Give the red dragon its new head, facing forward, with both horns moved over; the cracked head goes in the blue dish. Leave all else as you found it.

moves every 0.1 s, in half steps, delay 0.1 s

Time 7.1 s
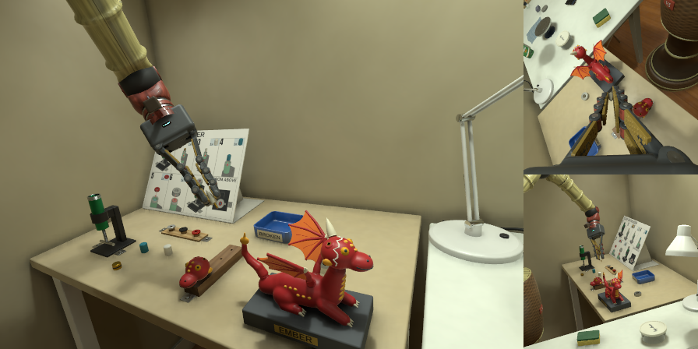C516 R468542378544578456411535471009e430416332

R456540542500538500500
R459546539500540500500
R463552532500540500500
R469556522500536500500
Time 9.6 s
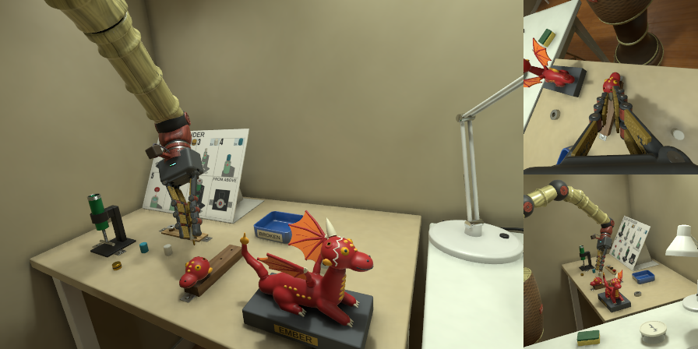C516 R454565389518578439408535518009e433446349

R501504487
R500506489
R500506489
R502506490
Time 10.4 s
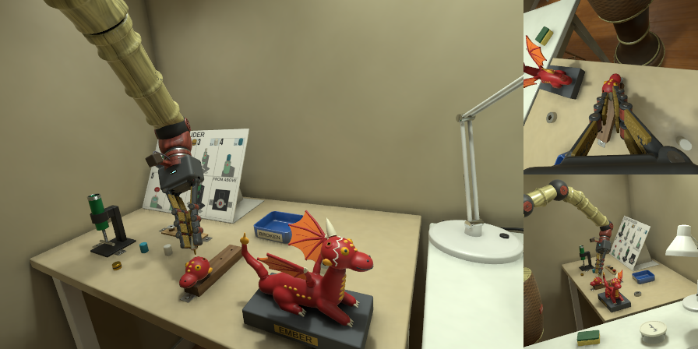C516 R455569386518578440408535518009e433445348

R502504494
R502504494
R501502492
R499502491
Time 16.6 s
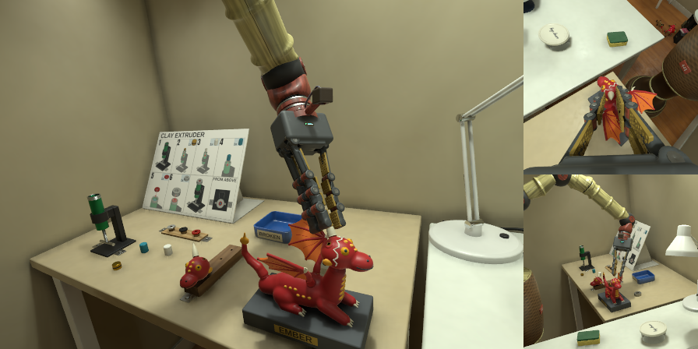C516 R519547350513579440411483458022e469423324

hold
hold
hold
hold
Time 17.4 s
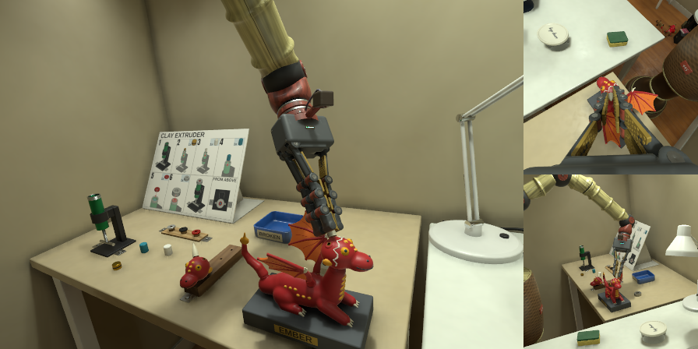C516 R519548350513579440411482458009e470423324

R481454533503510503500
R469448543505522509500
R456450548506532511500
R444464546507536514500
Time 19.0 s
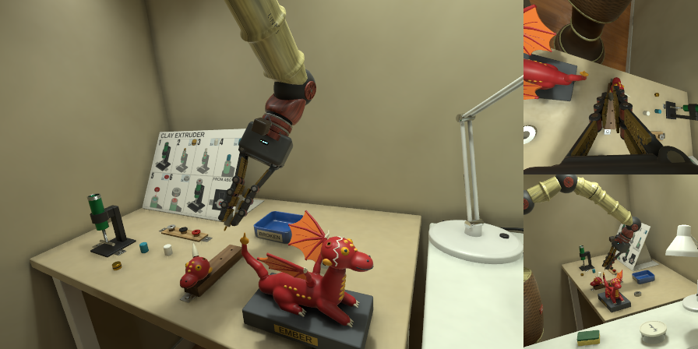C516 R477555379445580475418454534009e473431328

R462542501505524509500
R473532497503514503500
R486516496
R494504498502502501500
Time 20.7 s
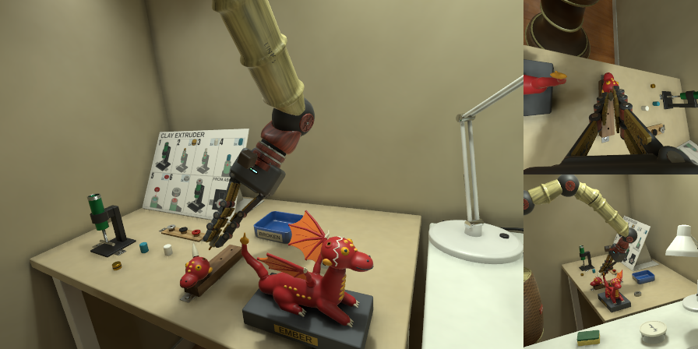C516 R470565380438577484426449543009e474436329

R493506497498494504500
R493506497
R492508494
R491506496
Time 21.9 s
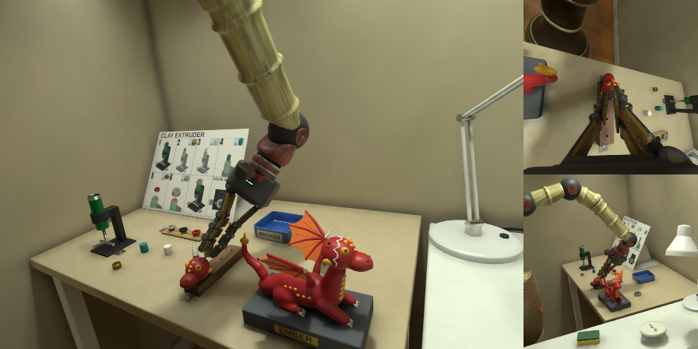C516 R466570380437575481425447541009e474440332

R495502496
R495502496
hold
R497500497
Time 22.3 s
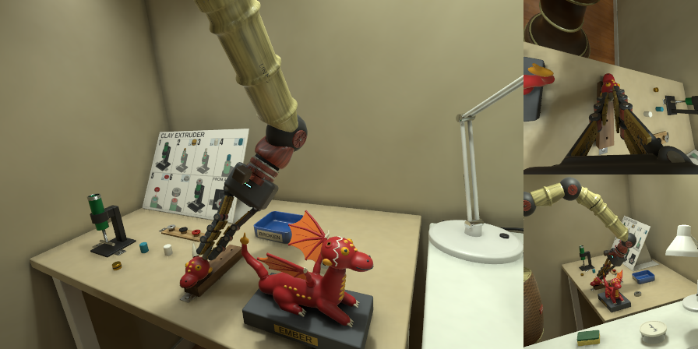C516 R465571379437575481425447541009e473441332

R495500496
R495502496
R493504495
R499496497
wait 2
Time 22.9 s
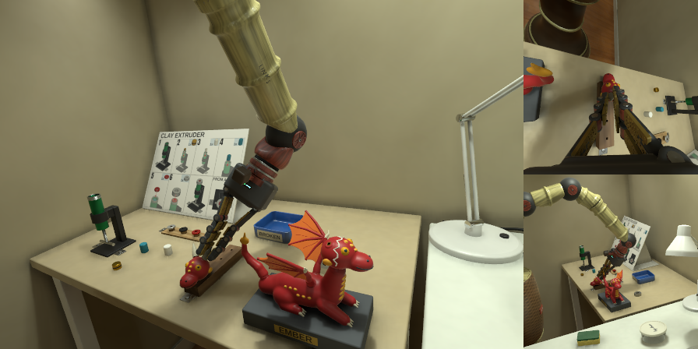C516 R465572379437575481425447541009e473441332

hold
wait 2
R498498495
R498500495502498501510
R498500495500498500508
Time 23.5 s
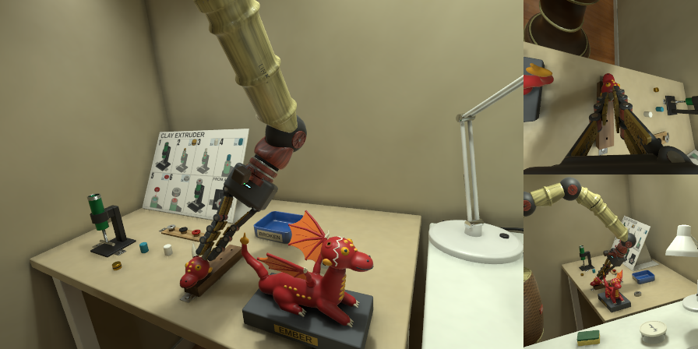C516 R465571379437575481425447541009e473441332

hold
hold
hold
hold
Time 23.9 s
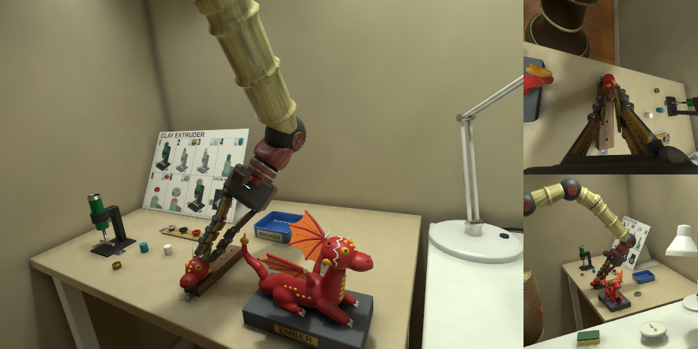C516 R465572379437575481425448540016e473441332

R501494498
R508484501
R520470504502502501540
R533456505502502501540
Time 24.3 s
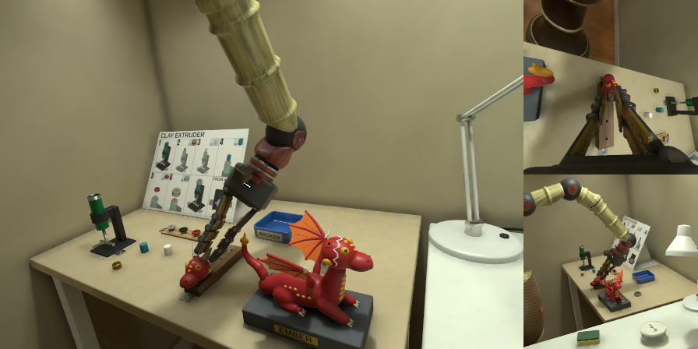C516 R466571379437575481425447540017e473441332

R540446504501504498540
R547436496500514496540
R551428487501528492540
R554428475501536492500
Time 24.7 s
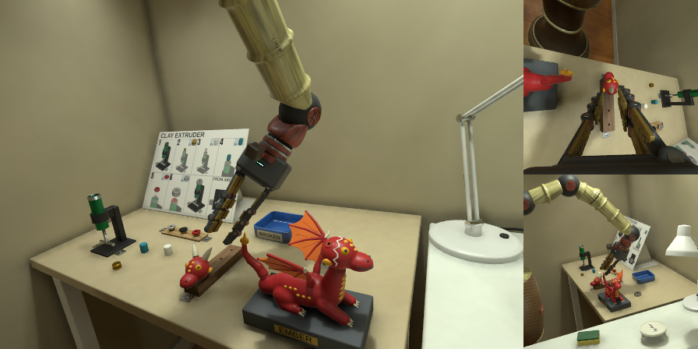C516 R474560380437576486427449545034e476435328

R554432471501540492500
R553440468500540496500
R553442466497540497500
R554446464496540498500
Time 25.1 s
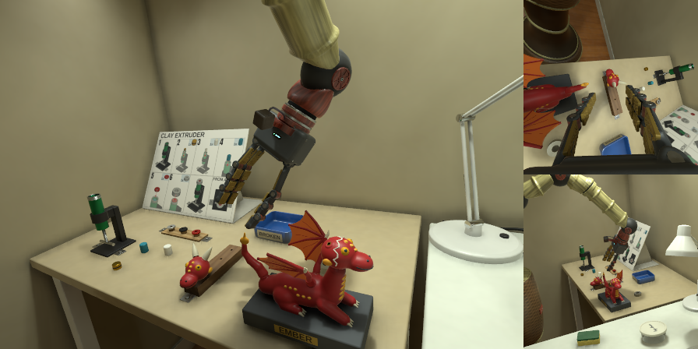C516 R485547374439579503440451563062e478421315

R556448461496540500500
R557452457494538504500
R556456454491538505500
R556462454491538507500
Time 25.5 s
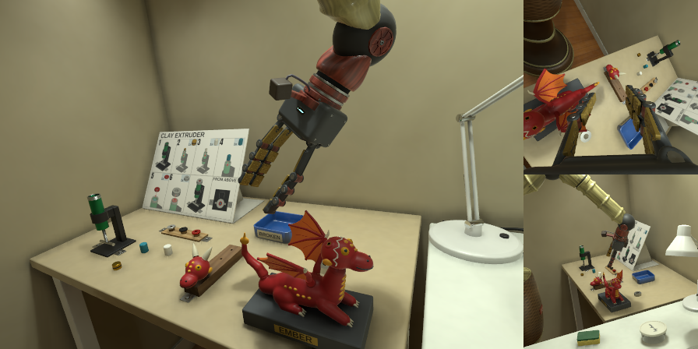C516 R497538367441579517460453579062e481412303

R557466453490538509500
R557472453487536510500
R558476451485536509500
R555482452485534511500
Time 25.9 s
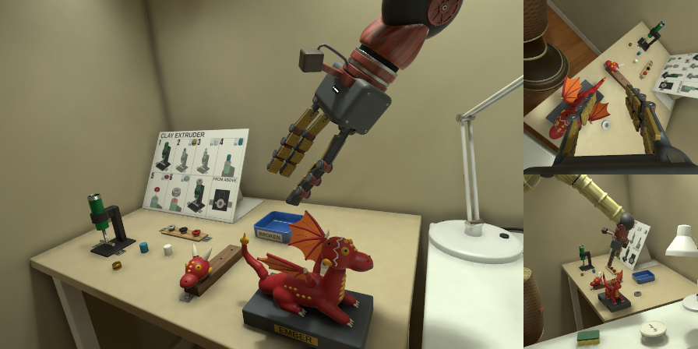C516 R508532358442577526485459590062e485408293

R553488451485534511500
R553496451482534512500
R553502451480534511500
R550508454480532511500
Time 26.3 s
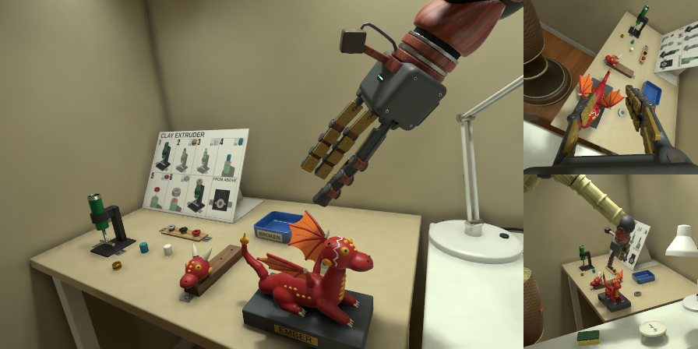C516 R519531348443576531511469594062e490408287

R545516456480530511500
R540526458477530512500
R533532462476530511500
R524540469476528511500
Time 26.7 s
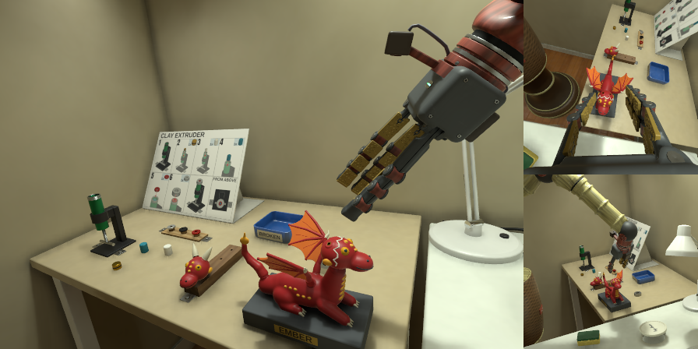C516 R528535339444576532534485593062e496412282

R513542479481524509500
R499540491487516505500
R492528499492508503500
R488514502496502500500
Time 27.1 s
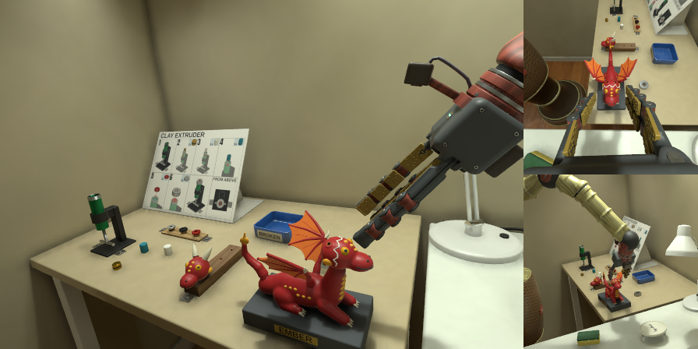C516 R531543336444576532547499588062e501417282

hold
hold
hold
hold
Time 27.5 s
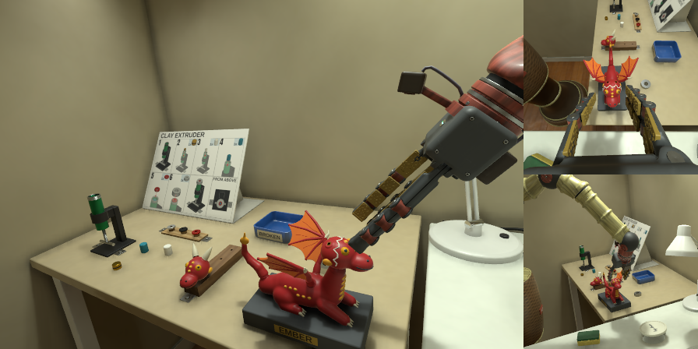C516 R530545336444577531548500588062e501418283

R489510506
R479524513500502500500
R465540520
R462544523500502500460
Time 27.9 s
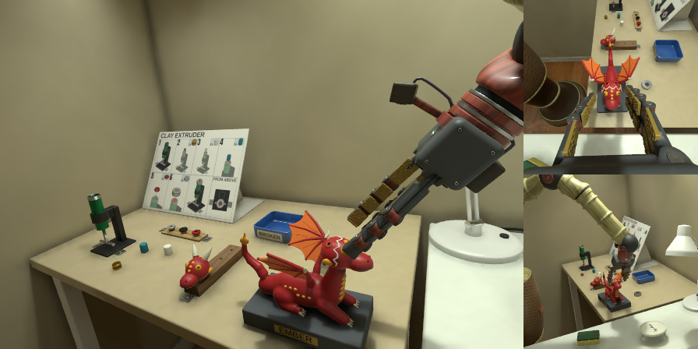C516 R528548338444577531548500588062e501419284

R466540518500500500460
R476528511501500498460
R487512505
hold
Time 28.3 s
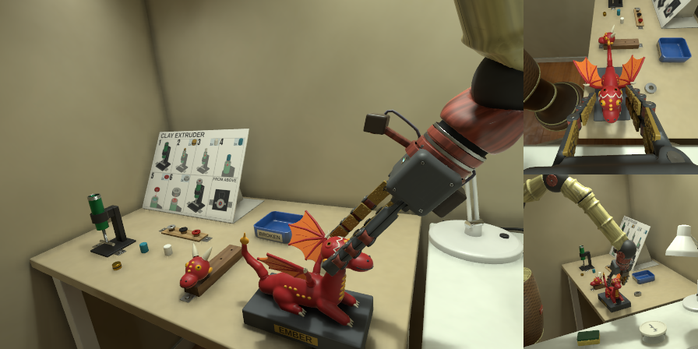C516 R522556342444577531548500588062e501422288

R499496497500500500460
R499496497500500500460
R499496497500500500490
R499496497500500500490
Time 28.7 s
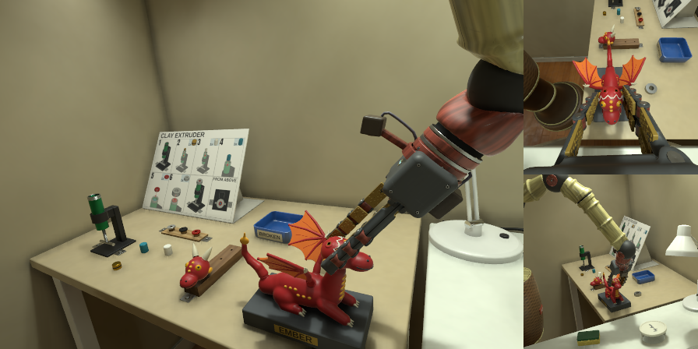C516 R522556342444577531548500588049e501422288

R499498497500500500490
hold
hold
hold
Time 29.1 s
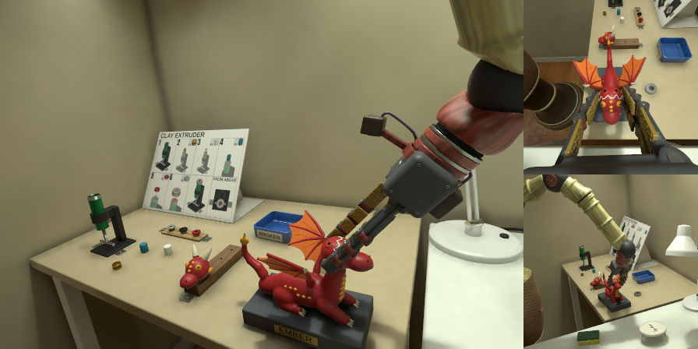C516 R522556342444577531548500588049e501422288

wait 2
R499482497
R500464500500502500500
R497438512500508500500
R494422525500514500500
R489422545500526500500
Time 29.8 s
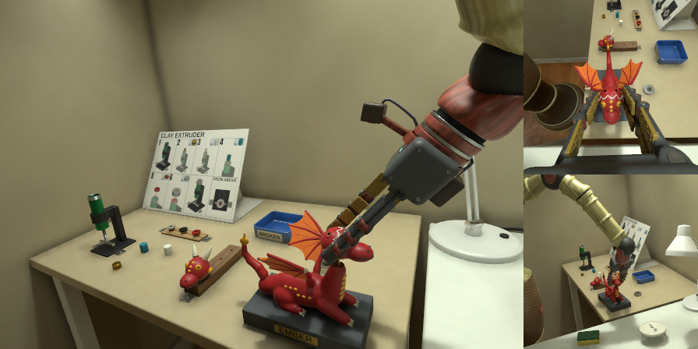C516 R522551342445577532550500586049e499418287

R485434561500536500500
R481450575500542500500
R481458581500542500500
R482468584501542498500
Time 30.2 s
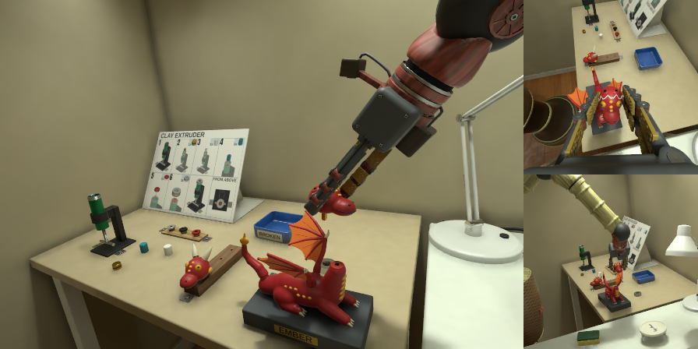C516 R519538354453577543568500573049e489408286

R483474586501542498500
R480484587499542497500
R480490587498542499500
R480500587501542498500
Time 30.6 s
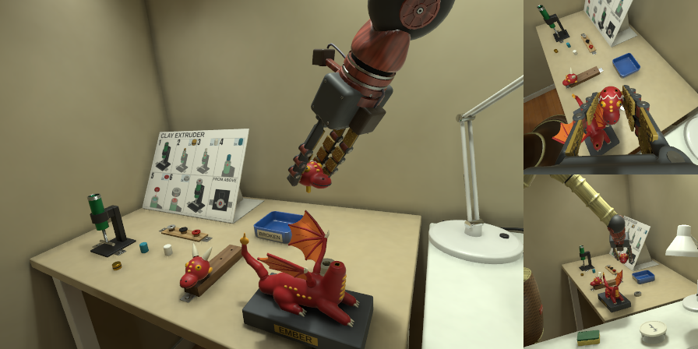C516 R516533372468578554586500551049e480403290

R480506587501542498500
R481512585501542498500
R481516585501544498500
R483524582501542498500
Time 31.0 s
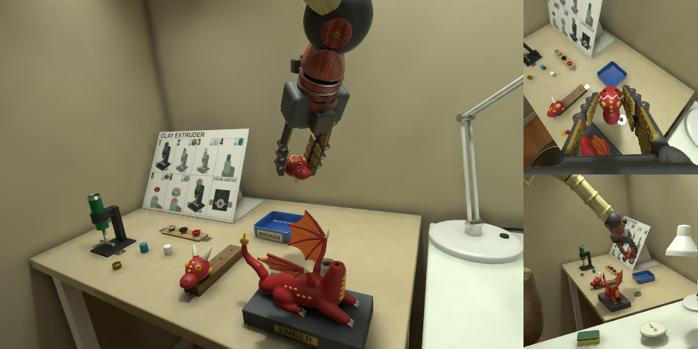C516 R512534390485579560597500524049e473403297

R483530580499542497500
R482536577499542497500
R483540575501544498500
R483546571501542498500
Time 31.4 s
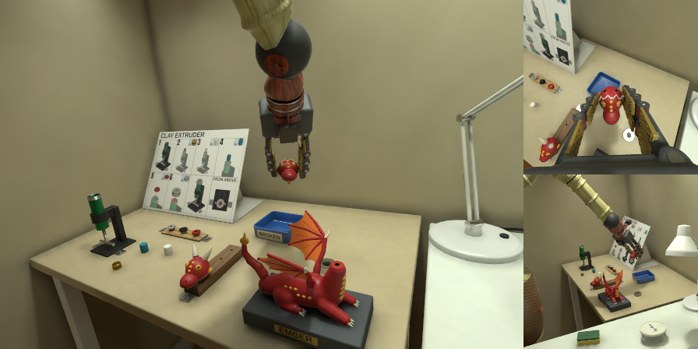C516 R509541407503579561600499495049e466407307

R484552567499542497500
R486556564499542497500
R486562559499542497500
R486566548501540498500
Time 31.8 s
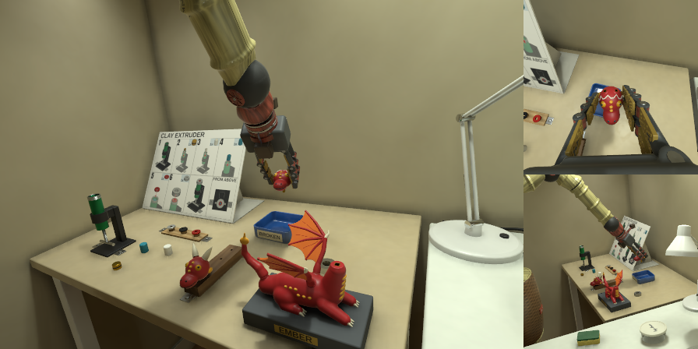C516 R506551421521580556594498467049e459418319

R490566539501534498500
R495554522501522498500
R498538510501512498500
R500518500
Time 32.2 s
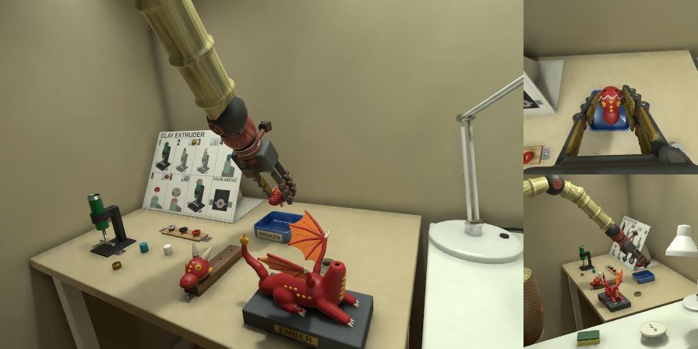C516 R504564430534580549584498446049e453435326

hold
hold
hold
hold
